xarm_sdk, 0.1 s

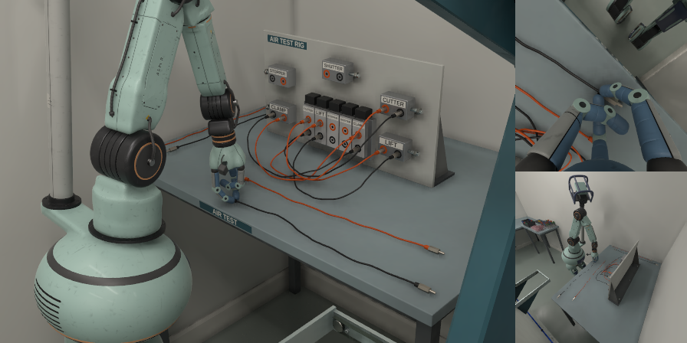R 269 32 13, 4 -11 -99, -25 96 -12, 14, tips 0 27 100, 9 1 143, -8 0 143. Base. Camera -644 -1115 778, 59 68 -43, 74 -67 -4
arm.set_servo_cartesian([268.8, 32.3, 13.2, -173.2, 0.3, -165.4])
arm.set_gripper_position(81)
arm.move_thumb(0.0, 27.1, 99.8)
arm.move_index(8.9, 1.2, 142.7)
arm.move_middle(-8.3, 0.1, 142.8)
base.move(0.0, 0.0, 0.0)

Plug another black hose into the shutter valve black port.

arm.set_servo_cartesian([269.9, 32.1, 14.2, -172.1, 0.4, -165.1])
arm.set_gripper_position(0)
arm.move_thumb(0.0, 27.2, 99.7)
arm.move_index(-3.8, -0.2, 135.6)
arm.move_middle(4.5, 0.2, 136.6)
base.move(-0.1, 0.0, 0.0)
